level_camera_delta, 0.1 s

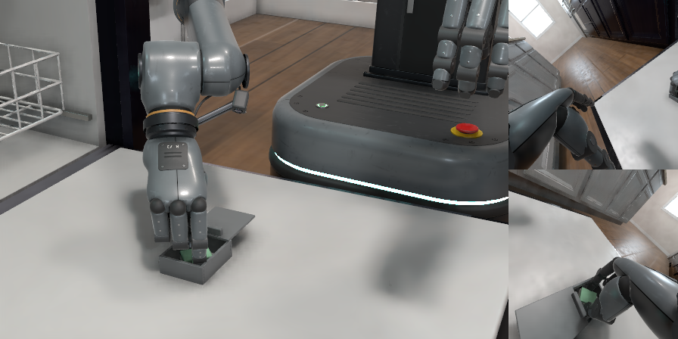R -68 445 724, 3 100 -1, 9 -2 -100, 11, tips 17 27 124, 25 64 125, 6 45 64, -14 42 56. L 206 182 643, 0 100 0, 45 0 89, 96, tips 17 13 122, 29 -106 123, 6 -107 125, -18 -107 121. Camera 473, 1 42 91, 100 -2 0

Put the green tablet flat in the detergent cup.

R500500500500500500489t501503500i500497500m500500500r500500500 L500500500
